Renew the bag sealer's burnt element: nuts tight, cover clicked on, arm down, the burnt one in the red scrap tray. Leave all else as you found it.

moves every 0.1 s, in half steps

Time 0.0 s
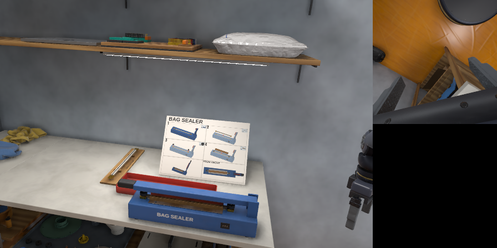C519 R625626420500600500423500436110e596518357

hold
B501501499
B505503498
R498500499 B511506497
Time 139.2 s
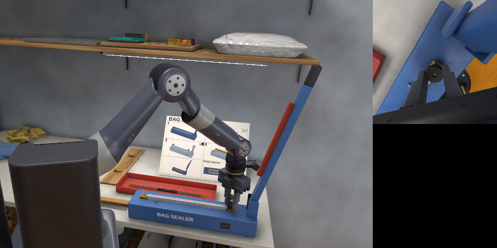C519 R543651466500600500563500422026e484536442

hold
R499498502500498500510
R497498501500498500508
hold
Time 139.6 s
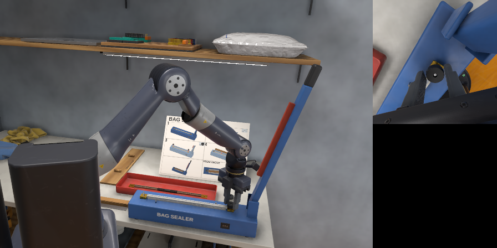C519 R543651466500600500563500422035e484536442

hold
R500500500501492498500
R500500500500452500500
R498498499500410500500
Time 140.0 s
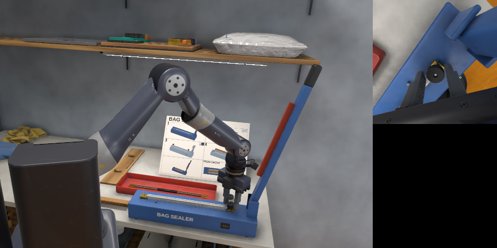C519 R543651466500600500574500433034e484536442

R498498499500392500500
R498498499500390500500
R498500499500388500500
R498500499500388500500
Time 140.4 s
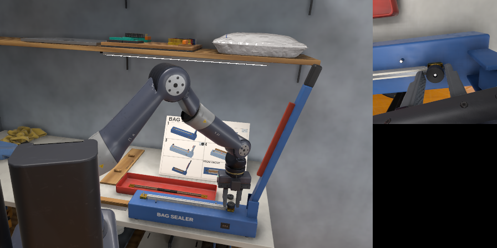C519 R543651466500600500599500511034e484536442

R498498499500388500500
R499498502499388502500
R499498502499388502500
R498500499500386500500
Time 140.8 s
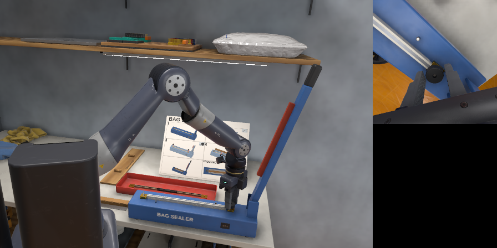C519 R543651466500600499558501582034e484536442

R498500499502388501500
R498498499500388500500
R498498499500388500500
R498498499499388502500
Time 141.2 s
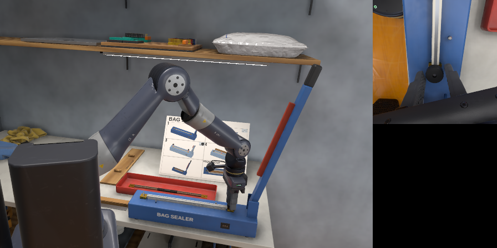C519 R543651466501600500476501597034e484536442

R498500499499388502500
R497500501500388500500
R497498501500388500500
R500498500500388500500
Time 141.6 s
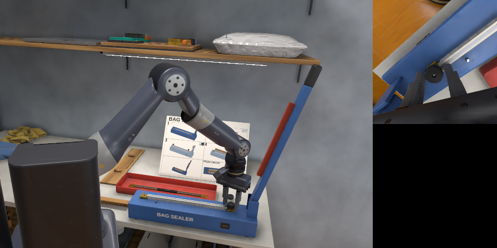C519 R543651466500600499411501546034e484536442

R500498500500388500500
R498500499500388500500
R498500499500388500500
R498498499499388502500
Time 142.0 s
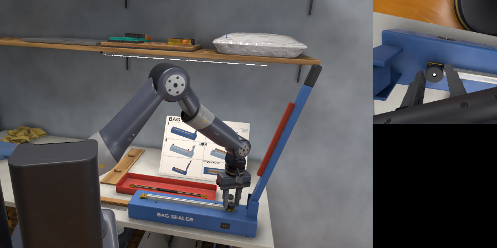C519 R543651466501600500407500463034e484536442

R498498499499388502500
R498500499500396500500
R500500500500436500500
hold
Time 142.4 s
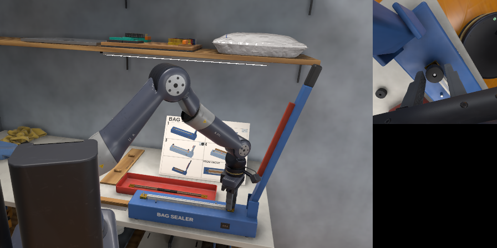C519 R543651466500600499453499412034e484536442

R497498501
hold
R498498499501500498465
hold
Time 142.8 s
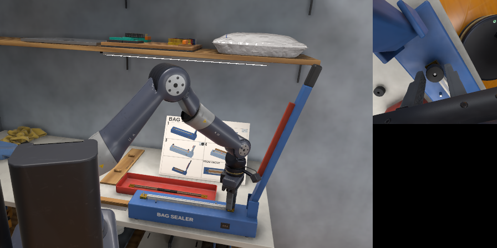C519 R543651466501600499454500411031e484536442

R498498499500500500500
hold
R498500499500508500500
R498500499500548500500
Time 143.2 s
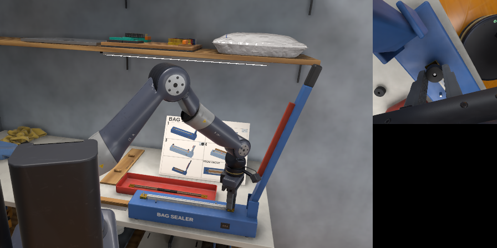C519 R543651466501600499453500412027e484536442

R498500499500590500500
R498500499500608500500
R498500499500612500500
R498500499500614500500
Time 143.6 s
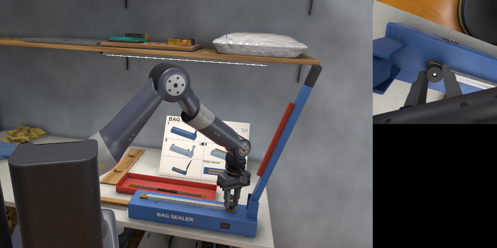C519 R543651466500600499405500468027e484536442

R498500499500612500500
R498500499501612498500
R498500499499612497500
R498500499498612499500
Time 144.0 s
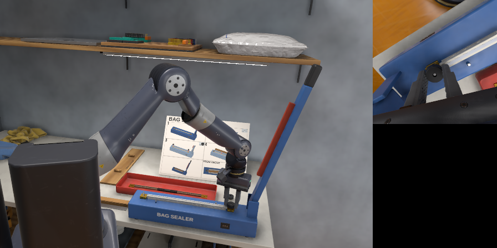C519 R543651466500600500414500551027e484536442

R498500499498612499500
R497500501498612499500
R496500500498612499500
R496500500498612499500
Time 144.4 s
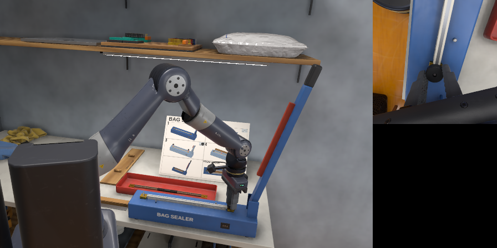C519 R543651466500600500482500598027e484536442

R496500500498612499500
R497500501498614499500
R497500501498612499500
R497500501498612499500
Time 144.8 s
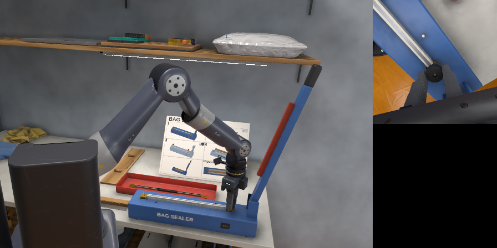C519 R543651466500600500563500578027e484536442

R497500501498612499500
R497500501500614500500
R496500503500614500500
R496500503500612500500
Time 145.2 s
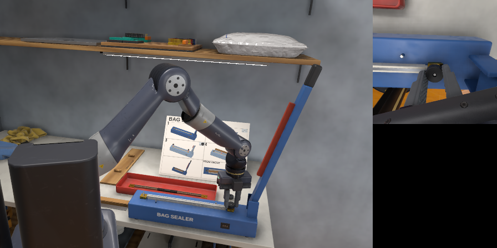C519 R543651466500600499600500503027e484536442

R497500501500610500500
R497500501500612500500
R499500502498604499500
R499498502498566499500
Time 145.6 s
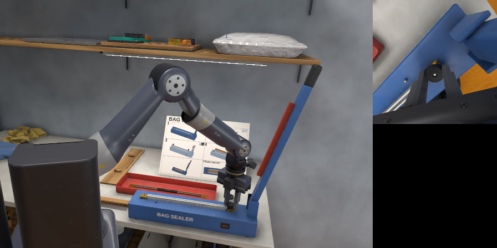C519 R543651466500600500571500429027e484536442

R499498502501524498500
hold
hold
R499498502498498499510
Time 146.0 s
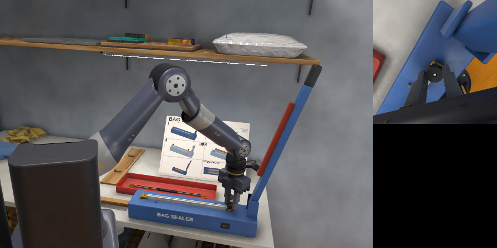C519 R543651466500600500563500422027e484536442

R499498502498498499508
R499498502501500498500
hold
R498500499500492500500
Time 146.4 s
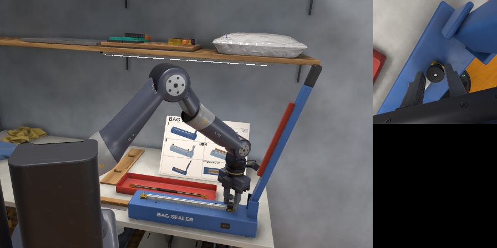C519 R543651466500600500563500422035e484536442

R498500499500452500500
R498500499500410500500
R498498499500392500500
R498498499500388500500
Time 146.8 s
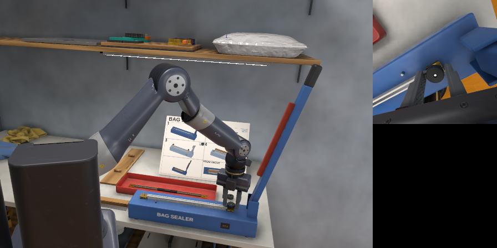C519 R543651466500600499595500468035e484536442

R498498499500388500500
R498500499500388500500
R499500502499388502500
R499498502499388502500
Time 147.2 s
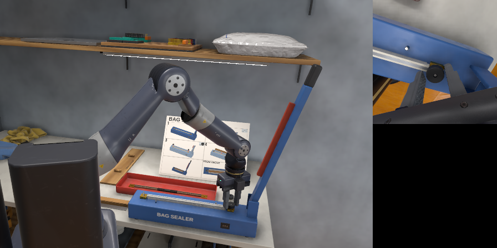C519 R543651466500600499586500551035e484536442

R498498499500388500500
R498498499502388501500
R498500499500388500500
R498500499500388500500
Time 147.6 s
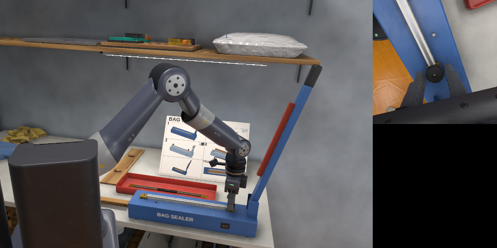C519 R543651466501600500519500598035e484536442

R498498499499388502500
R500498500499388502500
R497500501500388500500
R497500501500388500500
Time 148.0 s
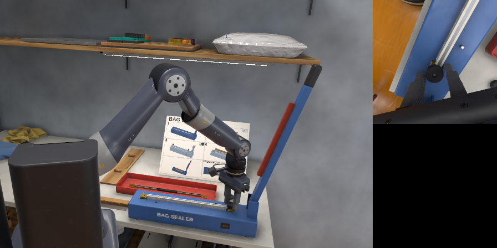C519 R543651466500600499438501579035e484536442

R498498499500388500500
R498498499500388500500
R498498499500388500500
R500500500499388502500
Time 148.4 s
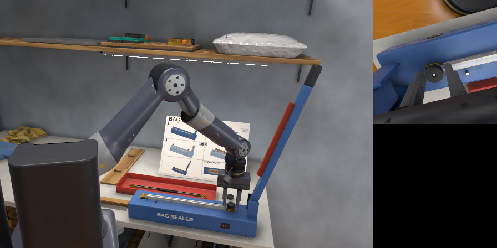C519 R543651466501600500400501505035e484536442

R500500500499388502500
R498498499500388500500
R498498499500388500500
R498498499500396500500
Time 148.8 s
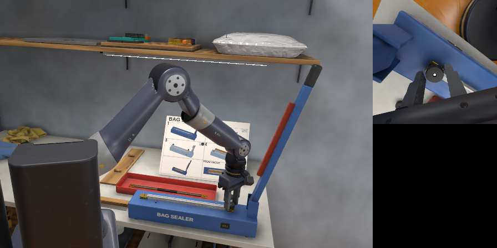C519 R543651466500600499431500428035e484536442

R497500501500434500500
R497498501500478500500
hold
hold
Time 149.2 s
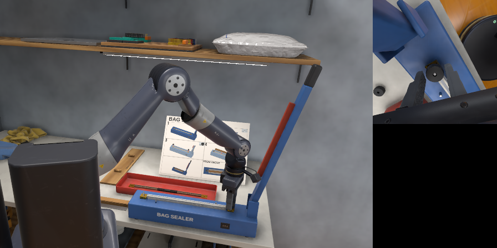C519 R543651466500600499455499411035e484536442

R500500500500500500465
hold
hold
hold
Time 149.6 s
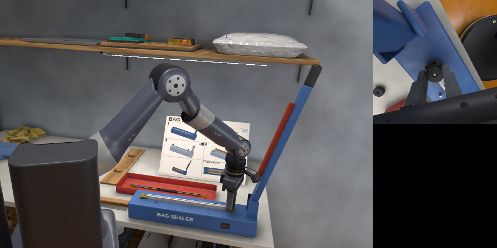C519 R543651466500600499455499411027e484536442

R500498500501508498500
R500498500501548498500
R500498500501590498500
R498498499501610498500
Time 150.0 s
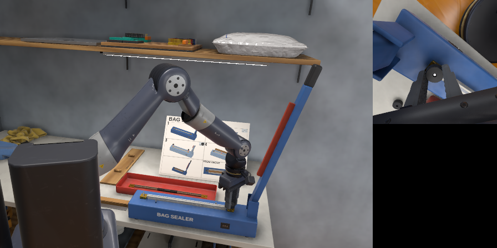C519 R543651466500600499420500441026e484536442

R498498499501612498500
R498498499501610498500
R498498499501612498500
R498498499499614497500
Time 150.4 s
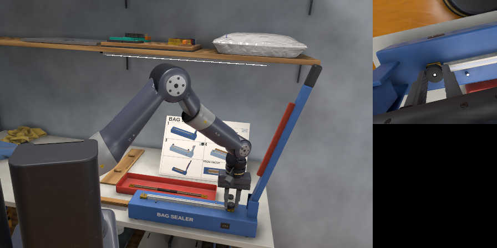C519 R543651466500600500402500521026e485536442

R498498499499612497500
R498498499499612497500
R498498499499612497500
R498498499499612497500
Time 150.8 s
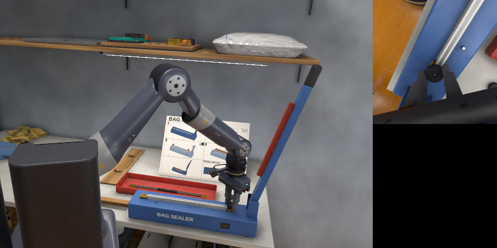C519 R543651466500600500452500588026e485536442

R497498501499612497500
R497498501498612499500
R497498501498612499500
R497498501498612499500
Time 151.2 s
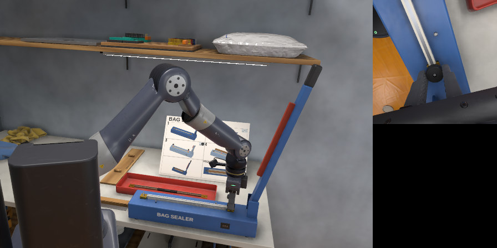C519 R543651466500600500535500594026e485536442

R497498501498612499500
R497498501498612499500
R497498501500612500500
R497498501500612500500
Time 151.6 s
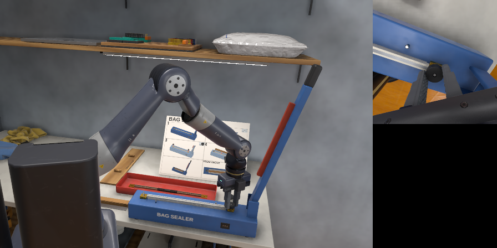C519 R543651466500600500593500536026e484536442

R497498501500612500500
R497498501500614500500
R497498501498612499500
R499498502498612499500
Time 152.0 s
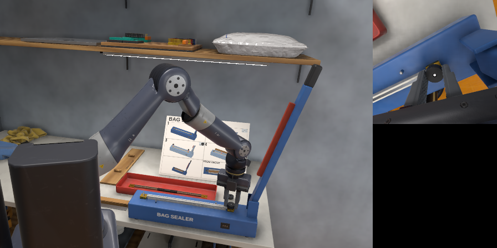C519 R543651466500600499588500453026e485536442

R499498502499606497500
R499498502501566498500
R499498502501522498500
hold
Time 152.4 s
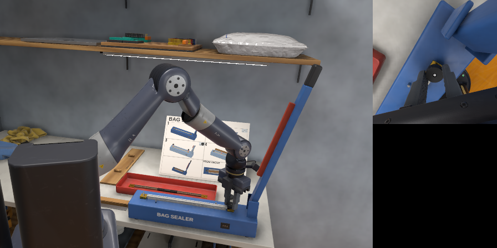C519 R543651466500600500563500422026e485536442

hold
R499498502501500498510
R499498502501500498508
hold
R498500499
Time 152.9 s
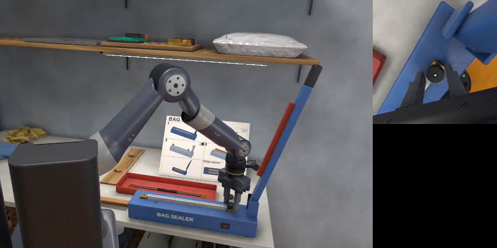C519 R543651466500600500563500422034e484536442

R498500499498492499500
R498500499500452500500
R498498499500410500500
R498498499500394500500
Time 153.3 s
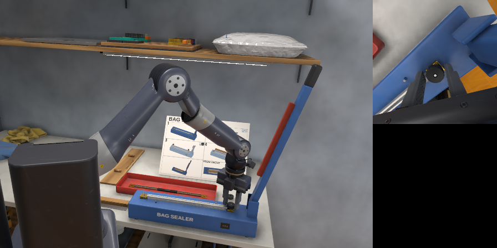C519 R543651466501600500586499449034e484536442

R497498501499392502500
R500500500499390502500
R500500500500388500500
R498498499500390500500
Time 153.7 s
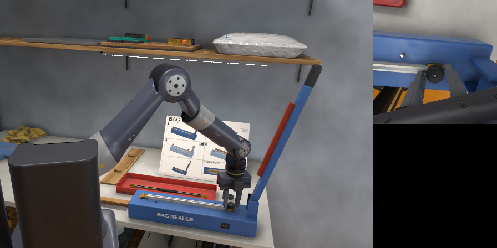C519 R543651466500600499596500529034e485536442

R498498499500388500500
R498500499502390501500
R498500499501390503500
R498498499499390502500
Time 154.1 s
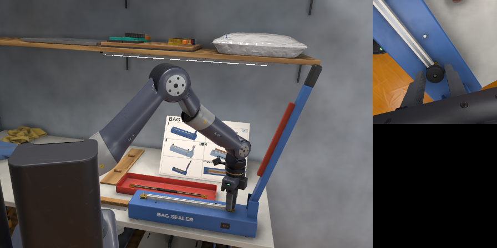C519 R543651466500600500541500591034e485536442

R497498501500390500500
R497498501500390500500
R500498500500390500500
R500500500500390500500
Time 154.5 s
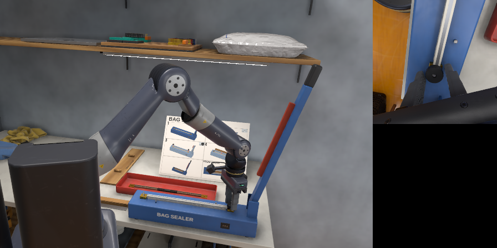C519 R543651466500600499460501592034e484536442

R498500499500388500500
R498498499500390500500
R498498499500390500500
R498500499499390502500
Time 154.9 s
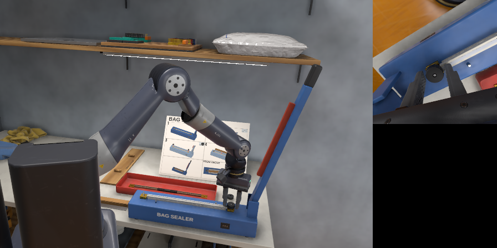C519 R543651466501600500405501531034e484536442

R497500501499388502500
R499498502500388500500
R498498499500390500500
R498498499500390500500
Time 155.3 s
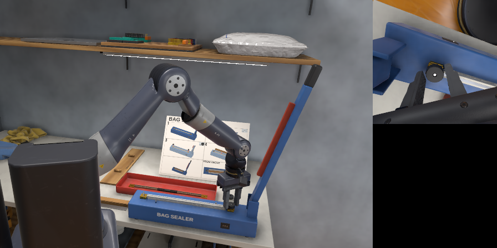C519 R543651466500600499414500449034e484536442

R498498499500398500500
R498498499500436500500
hold
R500500500500496500500
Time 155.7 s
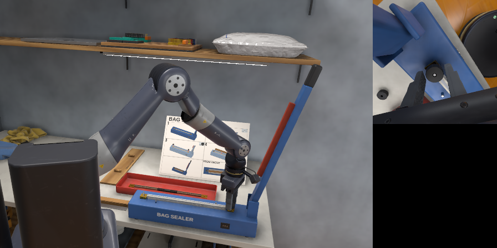C519 R543651466500600499448500414034e484536442

hold
hold
R497498501500502500465
hold
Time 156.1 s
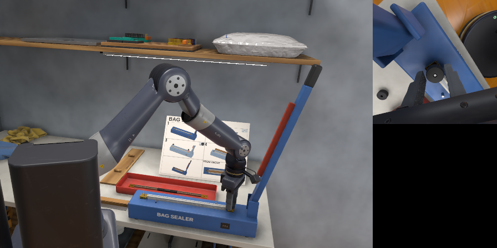C519 R543651466500600499448499414029e484536442

hold
hold
R498498499500508500500
R498498499500546500500
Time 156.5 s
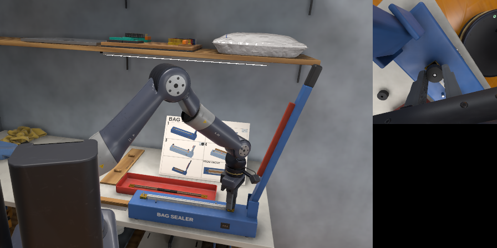C519 R543651466500600499446499416026e484536442

R498500499501588498500
R498500499501606498500
R498498499501610498500
R498498499501610498500
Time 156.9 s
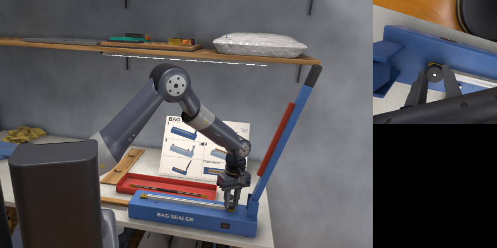C519 R543651466500600499404500474026e485536442

R498498499501610498500
R498500499499610497500
R498500499499610497500
R498498499499610497500
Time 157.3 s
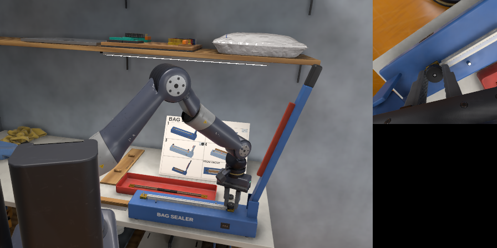C519 R543651466500600500416500554026e485536442

R498498499499610497500
R497498501499610497500
R497498501498610499500
R497498501498608499500
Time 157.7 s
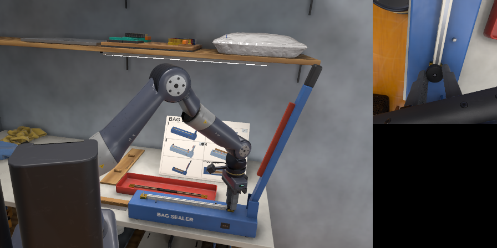C519 R543651466500600500484500599026e485536442

R497498501498610499500
R497498501498610499500
R497498501498610499500
R497498501498610499500
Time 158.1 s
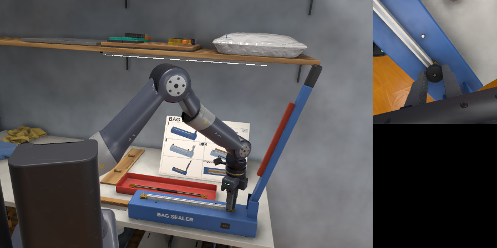C519 R543651466500600500563500578026e485536442

R497498501498608499500
R497498501498608499500
R497498501500610500500
R497498501501610498500
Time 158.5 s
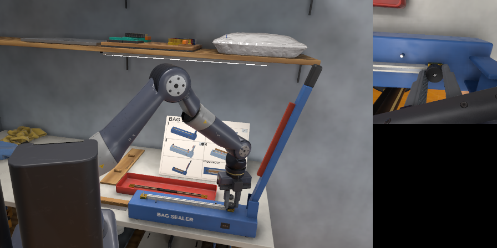C519 R543651466500600500600500506026e485536442

R497498501499610497500
R497498501498596499500
R499498502501582498500
R499498502501564498500
